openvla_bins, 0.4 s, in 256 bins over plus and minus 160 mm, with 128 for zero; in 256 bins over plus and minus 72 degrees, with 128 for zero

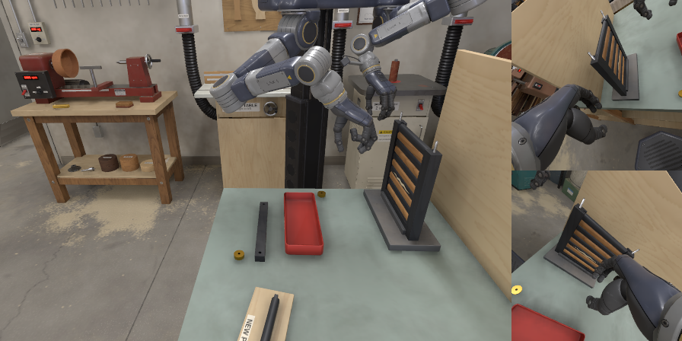R 250 -61 797, 2 89 46, 100 1 -7, 36, tips 15 21 124, 23 72 125, 7 72 125, -10 40 66, -21 40 59. L 411 -192 1043, 3 88 47, -49 -40 78, 33, tips 15 -23 124, 23 -71 125, 6 -70 125, -10 -41 66, -22 -39 59. Base. Camera 578, -3 -88 -47

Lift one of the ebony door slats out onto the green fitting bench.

194 95 118 128 128 128 96 128 128 128 128 128 128 128 128 128 128 128 128 128 128 128 128 128 128 128 128 128 89 128 128 128 128 128 128 128 128 128 128 128 128 128 128 128 128 128 128
